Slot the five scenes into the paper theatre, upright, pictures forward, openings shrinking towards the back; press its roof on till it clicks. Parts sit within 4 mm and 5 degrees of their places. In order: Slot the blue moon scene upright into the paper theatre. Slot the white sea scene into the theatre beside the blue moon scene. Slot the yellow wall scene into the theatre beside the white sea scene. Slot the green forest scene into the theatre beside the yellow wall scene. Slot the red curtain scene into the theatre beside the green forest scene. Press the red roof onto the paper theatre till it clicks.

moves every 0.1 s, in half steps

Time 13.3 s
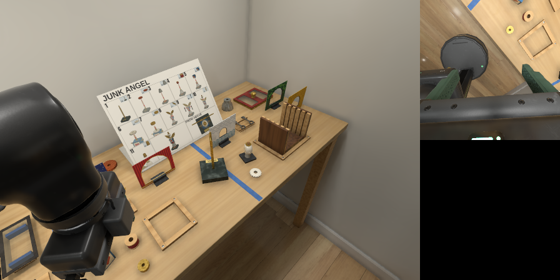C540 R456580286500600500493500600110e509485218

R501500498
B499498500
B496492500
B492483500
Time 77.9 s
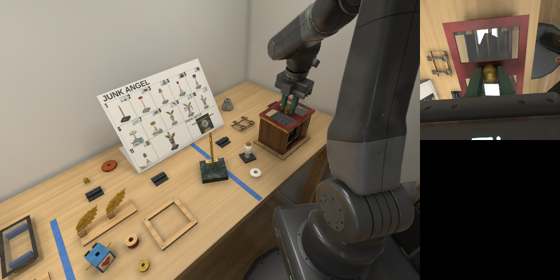C540 R558609419498600506565506424025e555490345

R499504502
R497502501497500501500
R497504498497500498500
R497508498494500494500
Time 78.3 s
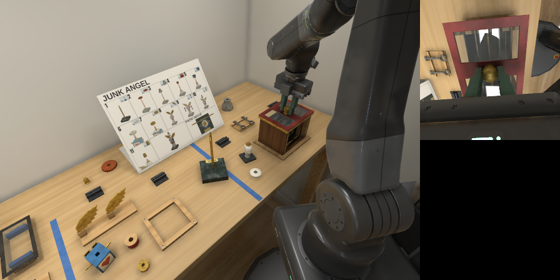C540 R558611419498600502565503424025e555491347

R498508499494500494500
R498504499
R499502497
R499502497
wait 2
R499508497
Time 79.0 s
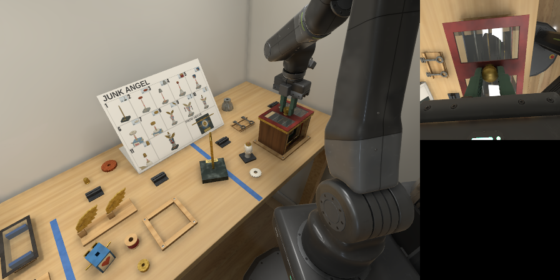C540 R558611419500600500565500424025e554492349

R499514497
R499520497
R498524499
R498526499
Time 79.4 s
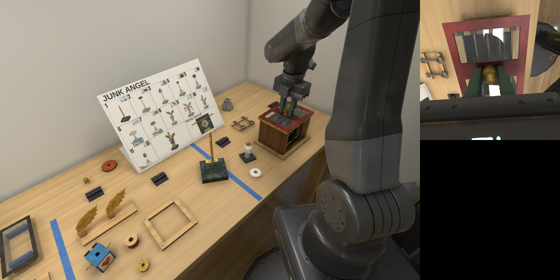C540 R558613419500600501565501424026e554492350

R499526497
hold
R499516497
R499508497
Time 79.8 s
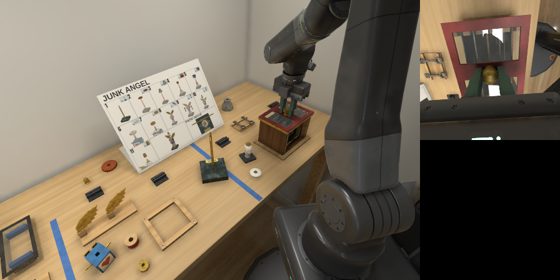C540 R558613419500600500565500424025e554492351

R499498497
R499490497
R499482497
R499484497500500500500
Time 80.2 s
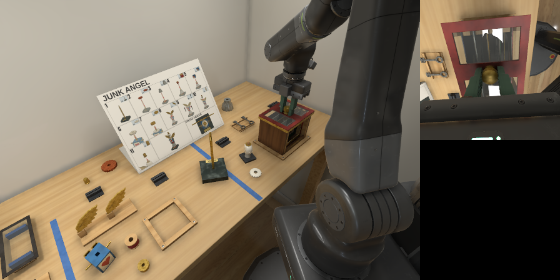C540 R558611419500600500565500424025e554492349

hold
R498496499
hold
hold
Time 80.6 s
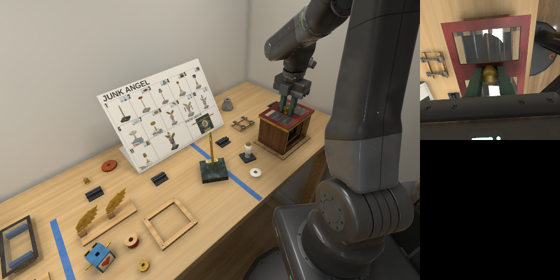C540 R558611419500600500565500424025e554492349

hold
hold
hold
R499506497
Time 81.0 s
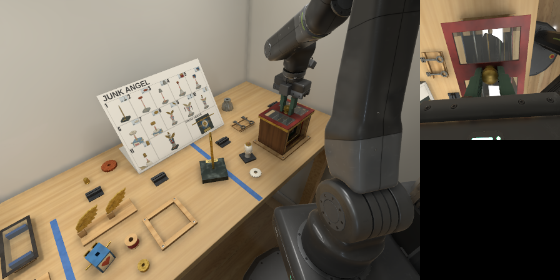C540 R558611419500600500565500424025e554492349

R499514497500500500517
R499516497
hold
hold
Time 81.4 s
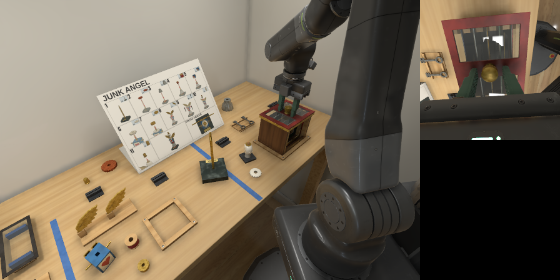C540 R558612420500600500565500424042e554492350

R498506496
R498484496
R498456496
R499424495
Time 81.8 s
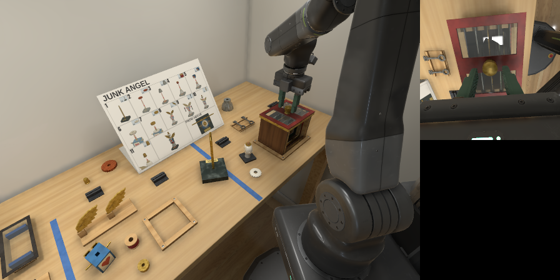C540 R558606419500600500565500424042e555491347

R498404487
R500404469
R502416454
R502440450
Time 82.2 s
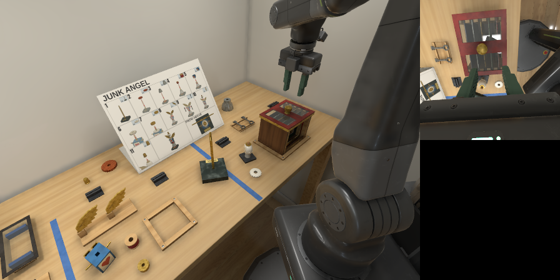C540 R558586412500600500565500424042e558486331

R501464459
R500484477
hold
R499500497
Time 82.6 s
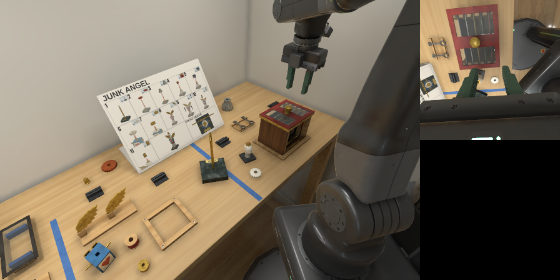C540 R558583408500600500565500424042e559485324

hold
hold
hold
R500476500
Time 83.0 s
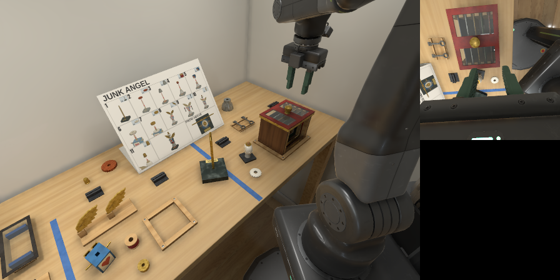C540 R558582408500600500565500424042e559485324

R503448502499500502500
R506424501497500505500
R506424501495500504500
R503488499496500502500
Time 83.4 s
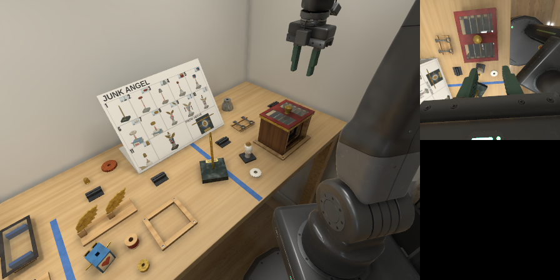C540 R559568409497600498565500424042e560485321

R497558498
R495574497
R496554495
R499528495
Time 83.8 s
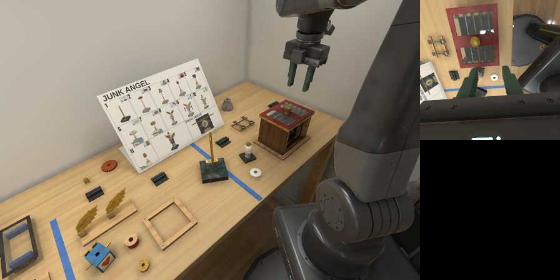C540 R559582409497600497565500424042e559485325

R499508497
hold
R499498497500500500460
R499498497500500500460
R499500497500500500460
R499500497
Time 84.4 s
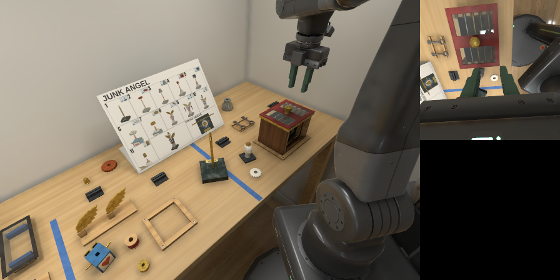C540 R559582409497600497565500424023e559485326

R499498497500500500477
R499498497
hold
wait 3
R499506513500500500540
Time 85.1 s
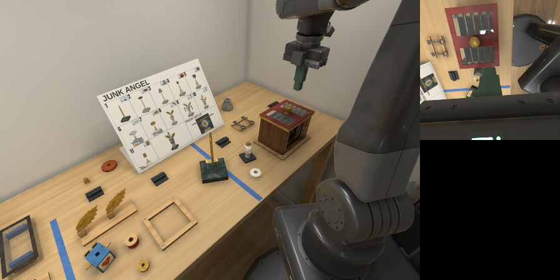C540 R559582409497600497565500424000e559485326

R500514528500500500540
R500522535500500500540
R500526535502500501540
R500532531502500501540
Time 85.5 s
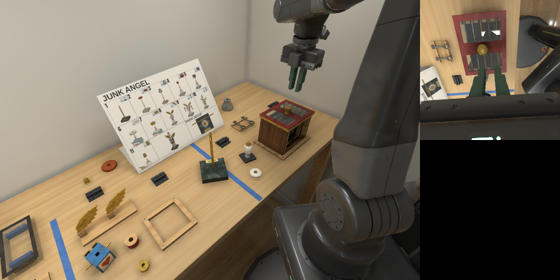C540 R559587416496600497565500424025e558487335

R500536523
R498540515
R498542508
R499544502
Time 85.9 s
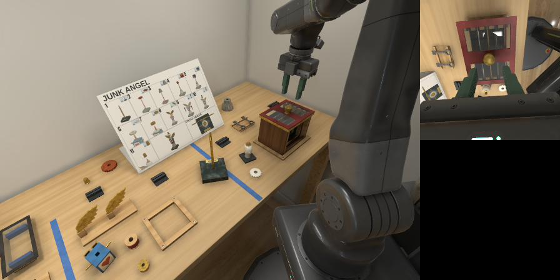C540 R559596420496600497565500424044e557489343

R498544499
R498546496
R498544496
R498538496
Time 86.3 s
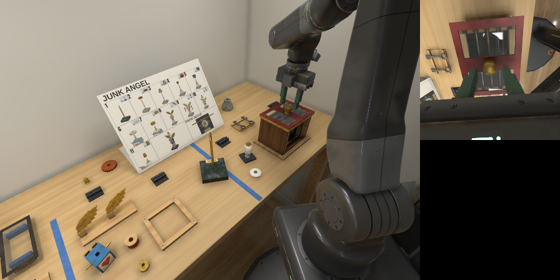C540 R559606420496600497565500424044e556491348

R497530498
R497516498
hold
hold
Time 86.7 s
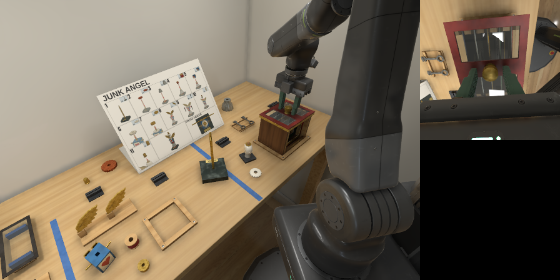C540 R558610420496600497565500424044e555492351

R499500497500500500460
R499500497500500500460
R501498498500500500460
hold
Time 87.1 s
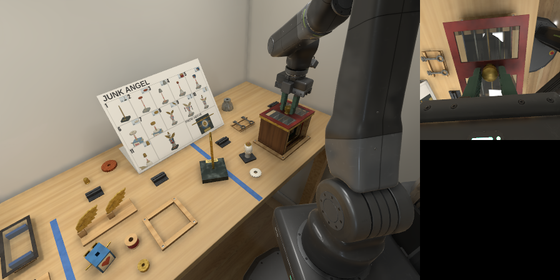C540 R558610420496600497565500424025e555492351

R499500497500500500471
hold
hold
hold
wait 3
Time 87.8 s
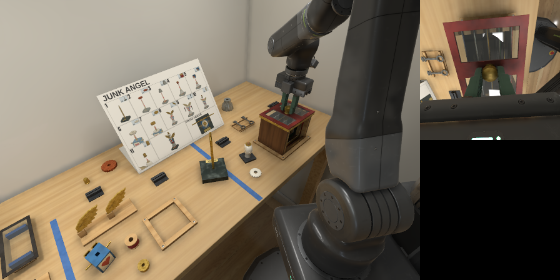C540 R558610420496600497565500424025e555492351

R499496497
R500494500
R502494501
hold
R501496498501500498500
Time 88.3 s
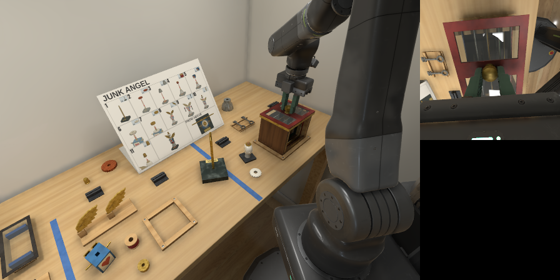C540 R559610420496600497565500424025e555492351

R498498496504500498500
R494500494505500496500
R494502494505500496500
R494504494502500497500
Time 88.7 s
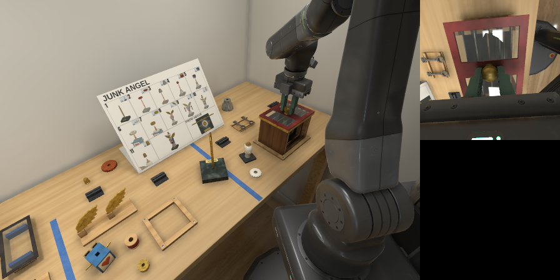C540 R558611420499600500565500424025e555492350

R496504495502500497500
hold
hold
hold
